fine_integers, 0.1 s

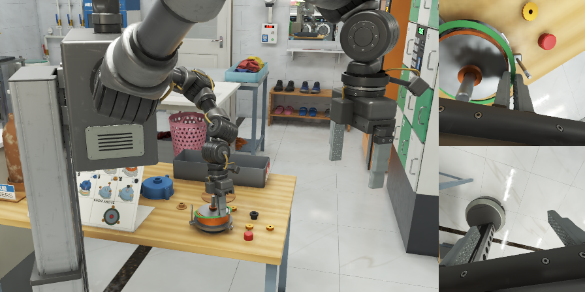R 416 -478 505, 0 0 -100, 0 -100 0, 110. L 380 188 80, 5 -19 -98, 27 -94 20, 7. Base. Camera 30 -1045 765, 25 91 -33, 96 -26 1
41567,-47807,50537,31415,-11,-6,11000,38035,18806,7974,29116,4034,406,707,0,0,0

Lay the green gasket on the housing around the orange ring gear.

41575,-47812,50535,31418,-9,-8,11000,38028,18805,7994,29121,4033,407,2207,-12,1,-1
